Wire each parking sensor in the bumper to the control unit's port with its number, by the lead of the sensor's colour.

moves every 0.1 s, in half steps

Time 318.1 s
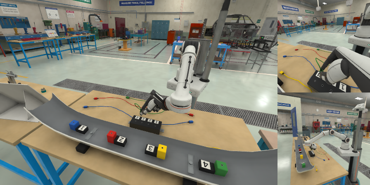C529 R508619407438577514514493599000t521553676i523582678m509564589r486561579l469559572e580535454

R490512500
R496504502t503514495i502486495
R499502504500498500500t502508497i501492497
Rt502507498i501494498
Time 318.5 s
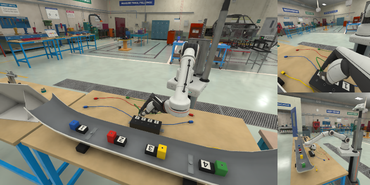C529 R506621407437576515514493599000t522552676i523582678m509564589r486561579l469559572e579537453

hold
hold
R484500491498500503500t502509498i501492498
R471504482497500505500i501491497
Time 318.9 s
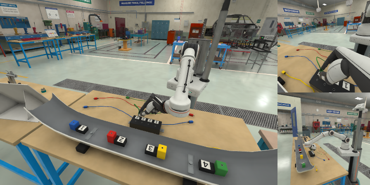C529 R505621406436575514514493599000t522552676i523583678m509564589r486561579l469559572e579538452

R471510482497500505500t502510497i502489497
R479510488497500505500t501513496i502487496
R489508495t501515495i502485495
R496504499t501513496i502487496
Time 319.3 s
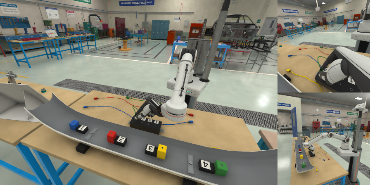C529 R500623402434574513515495599000t522553676i522582678m509564589r486561579l469559572e577545451

Rt502511496i502489496
Rt501509497i501491497
hold
R499498502
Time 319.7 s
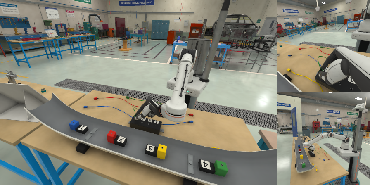C529 R500624402434574513514496599000t522552676i522582678m509564589r486561579l469559572e577545451

hold
hold
R502500504
R502504504
